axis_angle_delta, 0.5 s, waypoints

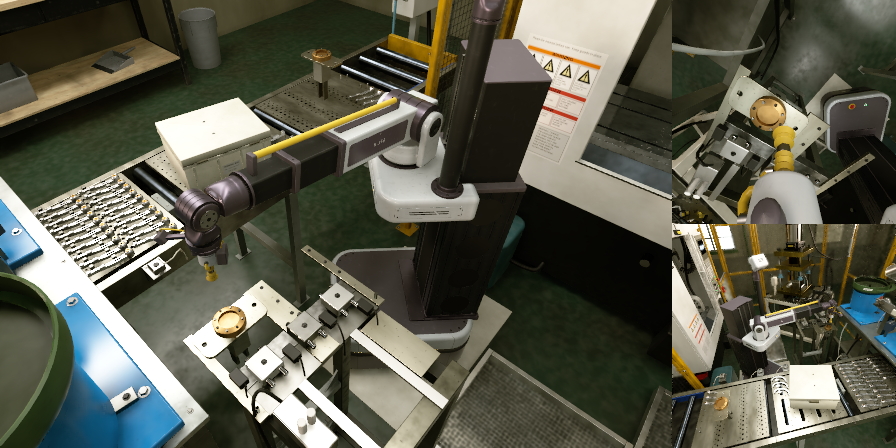R 551 483 168, 6 5 -100, 6 -100 -4, 40. Camera 302 1089 928, -3 -71 -71, -100 4 0

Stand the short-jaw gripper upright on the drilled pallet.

position: -3.3 3.9 -3.6; rotation: -0.47 0.52 0.71 5.8
